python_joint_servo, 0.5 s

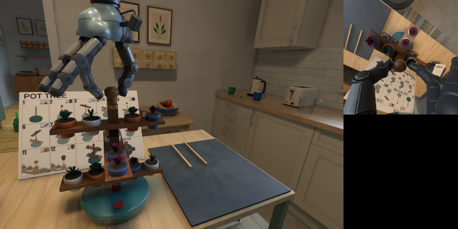R joints -6 32 21 89 -11 62 -74, 707 253 328, -1 0 -100, -24 97 0, 40, tips 0 -33 176, 30 124 157, 0 31 178, -30 124 157. Torso joints 615. Camera 285 389 399, 75 -59 -29, -60 -80 5
arm.servo_j([-0.111, 0.552, 0.359, 1.558, -0.197, 1.089, -1.299])
arm.gripper.move(0.040)
arm.move_thumb(0.000, -0.033, 0.176)
arm.move_index(0.030, 0.124, 0.157)
arm.move_middle(0.000, 0.031, 0.178)
arm.move_ring(-0.030, 0.124, 0.157)
torso.move(0.615)

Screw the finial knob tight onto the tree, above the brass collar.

arm.servo_j([0.011, 0.586, 0.545, 1.556, -0.317, 1.115, -2.141])
arm.move_thumb(0.000, -0.032, 0.176)
arm.move_ring(-0.030, 0.124, 0.158)
